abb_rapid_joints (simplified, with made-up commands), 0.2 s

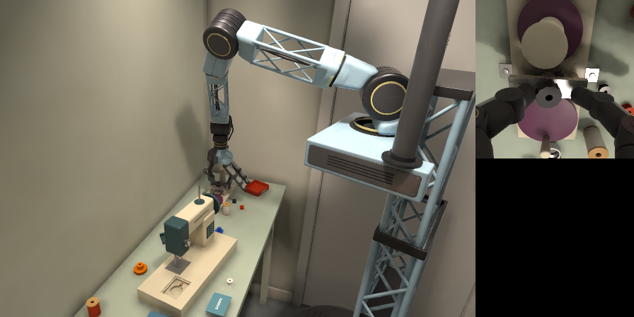R joints -25 70 -32 101 72 32 104, 692 -4 78, 1 0 -100, -94 -35 -1, 38, tips 0 -33 176, 30 124 157, 0 28 178, -30 125 157. Torso joints 766. Camera -188 999 817, 56 -72 -42, -78 -63 3
MoveAbsJ [-24.6,70.4,-32.1,101.2,71.8,31.9,103.5], v10, fine, tool0;
g_MoveTo 38.3;
Set_thumb [0.0,-33.3,176.0];
Set_index [30.3,124.4,157.2];
Set_middle [0.0,28.3,177.6];
Set_ring [-30.3,124.9,156.6];
Set_torso [766.1];

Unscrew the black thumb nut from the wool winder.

MoveAbsJ [-25.7,69.7,-31.1,103.2,72.8,30.6,103.1], v100, fine, tool0;
g_MoveTo 37.3;
Set_thumb [0.0,-31.8,175.7];
Set_index [30.3,123.5,157.6];
Set_middle [0.0,29.0,177.7];
Set_ring [-30.3,124.5,157.0];
